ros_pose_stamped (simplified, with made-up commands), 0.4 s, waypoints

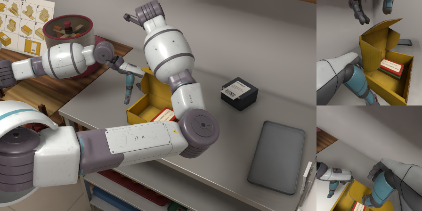R 764 -58 270, -21 0 -98, 98 5 -20, 59, tips 22 18 153, 29 97 154, 6 97 154. L 742 16 69, -21 -39 -90, -83 56 -5, 84, tips 21 14 151, 21 -127 154, 9 -55 92. Base. Camera -144 -808 1085, 58 48 -66, 63 -78 -2
right_pose: {position: {x: 0.7636, y: -0.0577, z: 0.2698}, orientation: {x: -0.687, y: -0.719, z: 0.070, w: 0.076}}
right_gripper: {position: 0.0585}
right_thumb: {thumb_x: 0.0215, thumb_y: 0.0184, thumb_z: 0.1529}
right_index: {index_x: 0.0294, index_y: 0.0973, index_z: 0.1543}
right_middle: {middle_x: 0.0058, middle_y: 0.0974, middle_z: 0.1542}
left_pose: {position: {x: 0.7418, y: 0.0155, z: 0.0692}, orientation: {x: 0.452, y: -0.863, z: 0.127, w: 0.186}}
left_gripper: {position: 0.0842}
left_thumb: {thumb_x: 0.0211, thumb_y: 0.0138, thumb_z: 0.1515}
left_index: {index_x: 0.0212, index_y: -0.1268, index_z: 0.1536}
left_middle: {middle_x: 0.0089, middle_y: -0.0547, middle_z: 0.0925}
base: {forward: 0.0000, left: 0.0000, turn_left: 0.000}

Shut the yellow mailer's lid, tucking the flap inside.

right_pose: {position: {x: 0.7577, y: -0.0580, z: 0.2490}, orientation: {x: -0.687, y: -0.719, z: 0.074, w: 0.074}}
right_gripper: {position: 0.0587}
right_thumb: {thumb_x: 0.0216, thumb_y: 0.0187, thumb_z: 0.1529}
right_index: {index_x: 0.0293, index_y: 0.0969, index_z: 0.1544}
right_middle: {middle_x: 0.0059, middle_y: 0.0968, middle_z: 0.1542}
left_pose: {position: {x: 0.7345, y: 0.0157, z: 0.0693}, orientation: {x: 0.452, y: -0.863, z: 0.127, w: 0.186}}
left_thumb: {thumb_x: 0.0212, thumb_y: 0.0135, thumb_z: 0.1520}
left_index: {index_x: 0.0212, index_y: -0.1290, index_z: 0.1529}
left_middle: {middle_x: 0.0089, middle_y: -0.0543, middle_z: 0.0922}
base: {forward: -0.0001, left: 0.0000, turn_left: 0.000}
